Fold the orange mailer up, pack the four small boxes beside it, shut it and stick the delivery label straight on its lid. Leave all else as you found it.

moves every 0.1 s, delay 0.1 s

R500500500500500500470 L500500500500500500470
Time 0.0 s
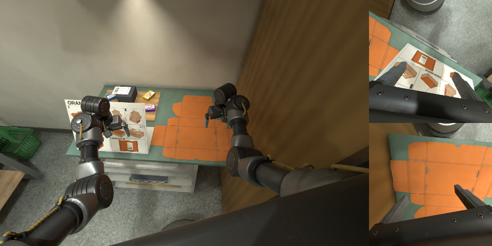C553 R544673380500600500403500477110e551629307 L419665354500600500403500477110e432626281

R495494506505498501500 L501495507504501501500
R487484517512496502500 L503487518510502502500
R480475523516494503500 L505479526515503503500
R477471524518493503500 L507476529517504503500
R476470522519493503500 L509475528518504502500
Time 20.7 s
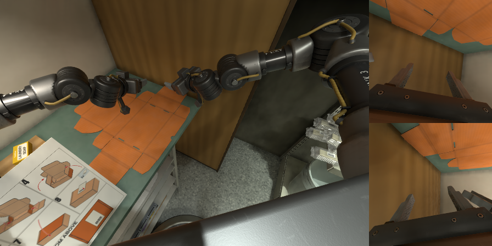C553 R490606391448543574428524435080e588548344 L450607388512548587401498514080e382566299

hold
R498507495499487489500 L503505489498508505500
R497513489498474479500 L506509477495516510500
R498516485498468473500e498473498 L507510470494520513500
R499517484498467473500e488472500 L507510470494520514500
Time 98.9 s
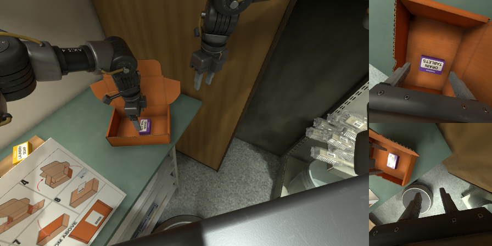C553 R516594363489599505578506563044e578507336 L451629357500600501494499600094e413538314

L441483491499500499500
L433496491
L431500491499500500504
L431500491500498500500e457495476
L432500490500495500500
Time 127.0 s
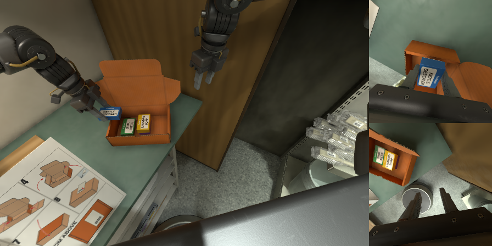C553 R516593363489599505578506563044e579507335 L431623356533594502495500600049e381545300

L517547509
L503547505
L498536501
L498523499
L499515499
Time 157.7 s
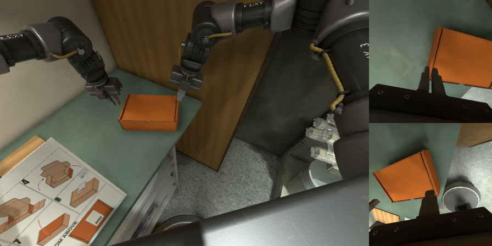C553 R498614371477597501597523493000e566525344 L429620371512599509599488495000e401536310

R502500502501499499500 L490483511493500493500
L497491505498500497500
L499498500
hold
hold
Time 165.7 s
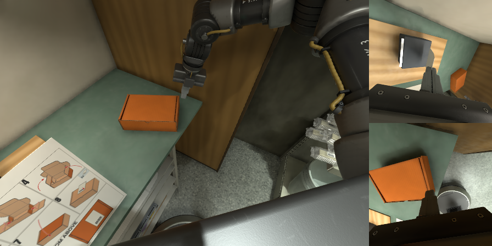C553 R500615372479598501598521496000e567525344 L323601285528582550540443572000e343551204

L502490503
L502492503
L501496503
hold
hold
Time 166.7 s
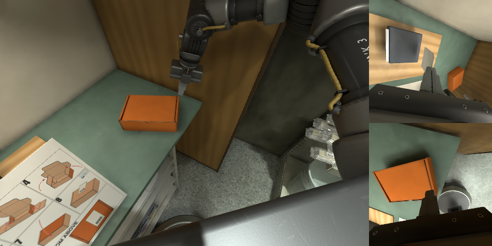C553 R495612375479598501598521496000e560524344 L337598294527582550540443572000e343550205

R469523520 L554498535500495500500
R470523520 L554498536500494499500
R481515513 L555498536501493499500e495500526
R492506505e491506499 L555497535501493500500e496503533
L555497534501493500500
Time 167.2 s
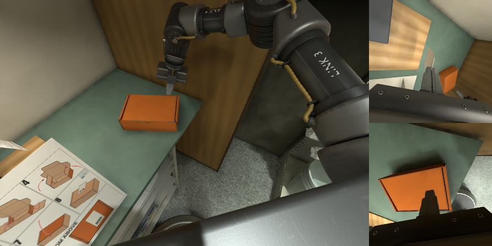C553 R484620382479598501598521496000e546532344 L364597312521582553532443576000e342549215

L555498534500493500500
R501500500 L554499535500493500500
L553500535500494499500
L553501535501494499500
L554502534501493500500e517490566
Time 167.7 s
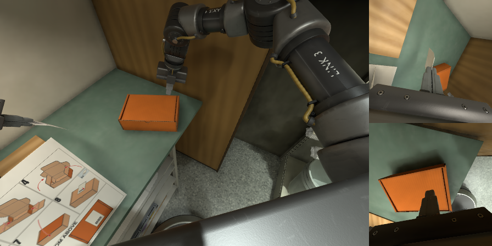C553 R484620382479598501598521496000e546531344 L391597329516582555522443579000e344549244

L554503534500493500500e522481566
L554504534500493500500e529476567
L553506534500493500500e535476565
L553508533500493500500e542479564
L553508533500493500500e548479561
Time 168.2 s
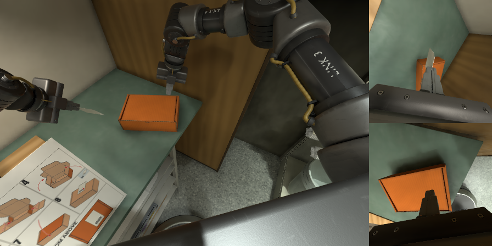C553 R484620382479598501598521496000e545532344 L417600346509582556512443581000e359539277

L552508533500493500500e552483556
L553507534501494500500e556488552
L553508533500494500500
L553508534500496500500
L553508533
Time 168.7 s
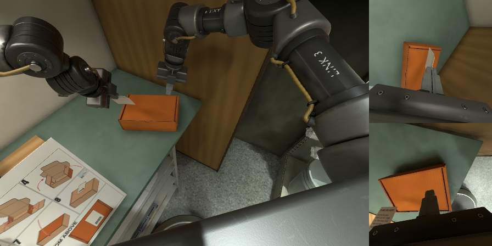C553 R483620382479598501598521496000e545531344 L444604363503582557504443582000e387534302

L554508533
L551508532
L540509525
L526510516
L512512507501500500500
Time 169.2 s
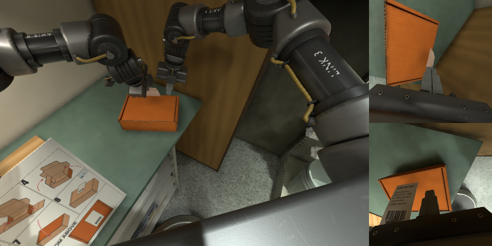C553 R483620382479598501598521496000e545531344 L466608377502582557504443582000e410539313

L503514501e504507502
L499515495
L499513490
L499514487
L499515485
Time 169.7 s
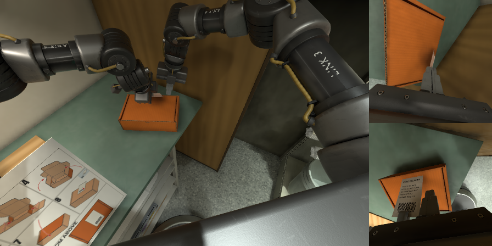C553 R483620382479598501598521496000e545532344 L466615374502582558504442582000e410543313

L499518485
R498501500 L499519487
R487505501 L500520490
R475510501 L500521491
R467513501 L499520494
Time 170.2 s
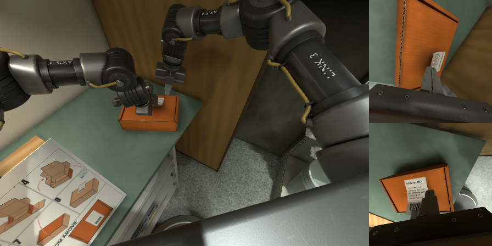C553 R479622383479598501598521496000e540534343 L466625368502582558504442582000e408549313

R467514501 L499518497
R474519500 L499511499
R482524500
R491525501
R497521501
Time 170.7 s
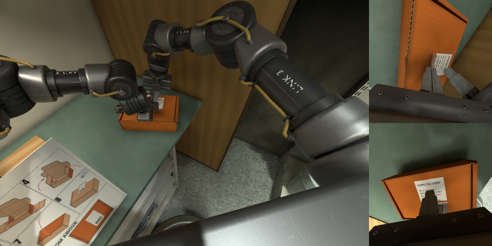C553 R467632383479598501598521496000e526544340 L466629368503581558504442581000e408553313

R500512500
hold
hold
L500502500499500500516
hold
hold
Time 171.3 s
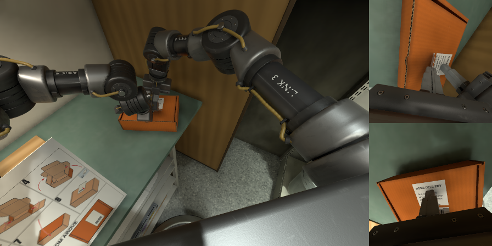C553 R467634383479598502598521496000e526546340 L466629368503581558504442581000e408553314

L500501500
L500498500
L500493496
L500488492
L499485490e499485501
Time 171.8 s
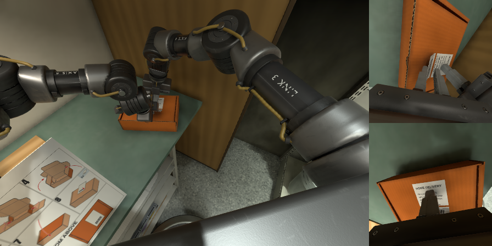C553 R467634383479598501598521496000e526545340 L466628367502582558504442582016e408552313

L496485491498500500511
L480482495494500501500
L461479500489500501522
R499499498 L449476503486499500500e466475484
R499494493 L446477503485500500511e469468482
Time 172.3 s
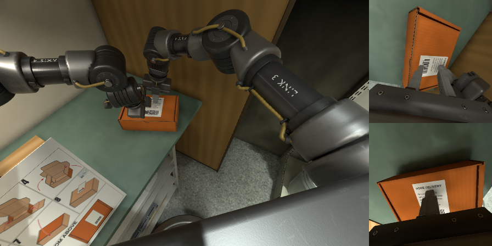C553 R467634383479598501598521496000e526545340 L456619364502587549504451587038e398542309

R498494480 L447479502485500500500e476468483
R500497471 L447480500485500501510e481475485
R500505476 L446481499485500501500e486475486
R500510490 L445484499485500501500e493474489
L443486500485500501500e500474492
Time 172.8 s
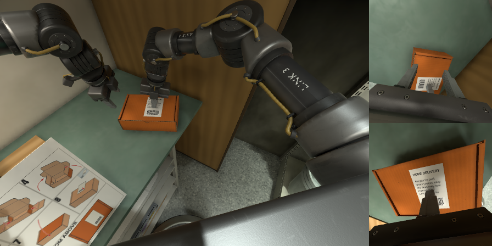C553 R467633374479598502598521496000e531543342 L429609364501597526505474597059e389527302

L442487499485500501500e504482497
R500499498 L443488499485500501500e512486502
R500494494 L447488499486499501500e519489506
R499494482 L466491500e516492506
R499497473 L487495499497500500500
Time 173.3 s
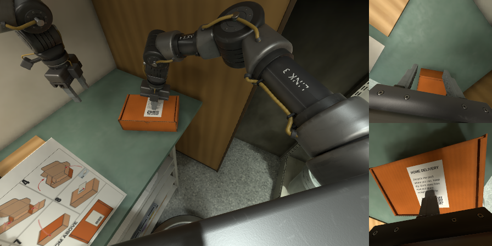C553 R467633372479598501598521496000e533541342 L402603363500600501504499600059e395520302

R500505477 L499499498
R500509490
R500509498
hold
hold
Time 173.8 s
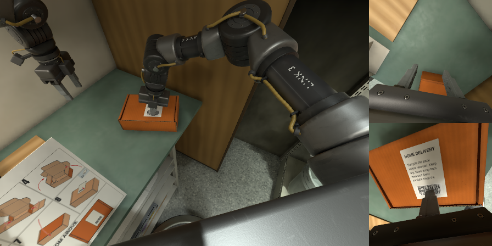C553 R466634365479598501598521496000e534542343 L400602363500600500505500600059e395520303

hold
R502485501500500500515
R508467501500500500530
R521458501
R536465500499500500540e535470503
R544473500499500500540e544475503
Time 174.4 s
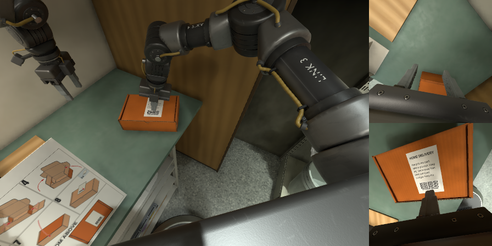C553 R472623365479598502598521496000e544532344 L400602363500600500505500600059e395520302

R548479501499500500540
R549482501500500500540
R550482502500500500540
R549482501499500499531
R549482500
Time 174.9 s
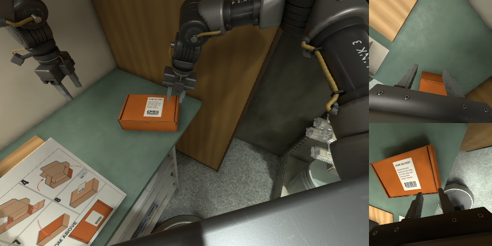C553 R496612366479598502598521496051e568523343 L400602363500600500505500600059e395520302

R550482501
R546484501500500500500e544486488
R530490500e527490491
R512495500
R501499500
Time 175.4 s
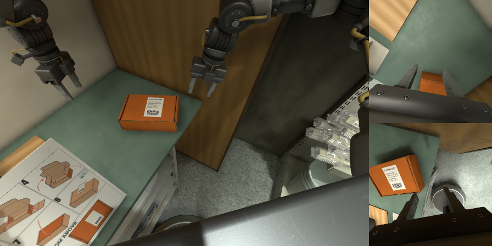C553 R516605366479598501598521496060e584519339 L400602363500600500505500600059e394520302

hold
hold
hold
L501499500
hold
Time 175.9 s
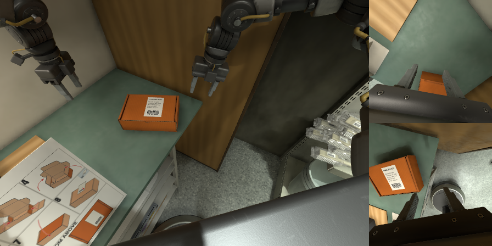C553 R516605366479598501598521496060e584519339 L400602363500600500505500600059e395520302

hold
hold
hold
hold
hold
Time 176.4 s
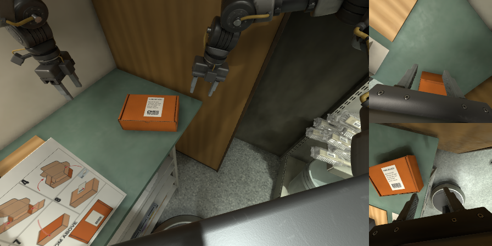C553 R516605366479598501598521496060e584519339 L400602363500600500505500600059e395520302

hold
hold
hold
hold
hold
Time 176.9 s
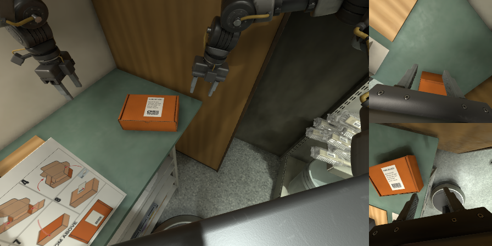C553 R516605366479598501598521496060e584519339 L400602363500600500505500600059e395520302

done
